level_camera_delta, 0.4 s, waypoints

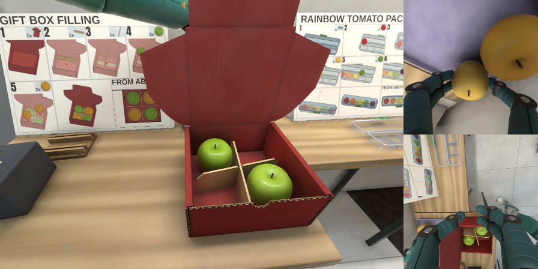R 309 20 214, -1 99 10, 8 10 -99, 20, tips 0 -19 146, 12 18 147, -12 18 147. L 58 226 520, 35 91 20, -62 7 78, 58, tips 0 38 145, 12 -37 146, -12 -38 146. Base. Head 20 37. Camera 274, 0 61 80, 100 0 0

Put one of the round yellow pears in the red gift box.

R500500500500500500501t500499499i500500500m500500500 L500485500500500500483t500481496i500516497m500517497 B499500500 E500499
